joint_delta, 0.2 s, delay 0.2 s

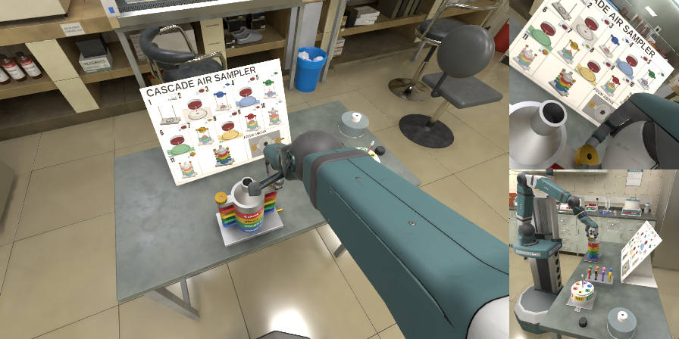R joints -82 6 108 29 0, 116 525 976, 0 0 -100, 13 99 0, 10, tips 13 29 125, 17 64 125, 7 44 70. Torso joints 477. Base. Head 70 52. Camera -34 244 1422, 21 58 -79, 94 -34 0

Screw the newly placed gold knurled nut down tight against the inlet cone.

R501500500500500506t503496500i498506500m500500499 B500500500
